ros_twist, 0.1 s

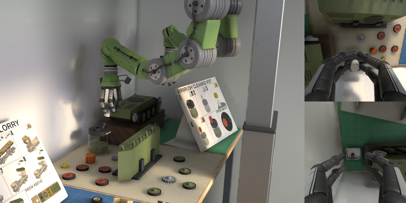R 394 -522 225, 0 0 -100, 6 100 0, 50, tips 18 -33 147, 18 33 147, -18 33 146, -18 -33 147. L 492 15 189, -9 15 -98, 10 98 14, 6, tips 19 12 145, 18 -10 145, -18 -18 147, -18 18 147. Base. Camera -172 1569 639, 29 -93 -24, -95 -31 4

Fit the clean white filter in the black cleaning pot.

right_twist: {linear: {x: 0.000, y: 0.000, z: 0.000}, angular: {x: 0.00, y: 0.00, z: 0.00}}
right_gripper: {position: 0.050}
right_thumb: {thumb_x: 0.000, thumb_y: 0.000, thumb_z: 0.000}
right_index: {index_x: 0.000, index_y: 0.000, index_z: 0.000}
right_middle: {middle_x: 0.000, middle_y: 0.000, middle_z: 0.000}
right_ring: {ring_x: 0.000, ring_y: 0.000, ring_z: 0.000}
left_twist: {linear: {x: 0.074, y: 0.052, z: -0.033}, angular: {x: 0.00, y: 0.00, z: 0.00}}
left_gripper: {position: 0.006}
left_thumb: {thumb_x: 0.000, thumb_y: 0.000, thumb_z: 0.000}
left_index: {index_x: 0.000, index_y: 0.000, index_z: 0.000}
left_middle: {middle_x: 0.000, middle_y: 0.000, middle_z: 0.000}
left_ring: {ring_x: 0.000, ring_y: 0.000, ring_z: 0.000}
cmd_vel: {linear: {x: 0.000, y: 0.000}, angular: {z: 0.00}}
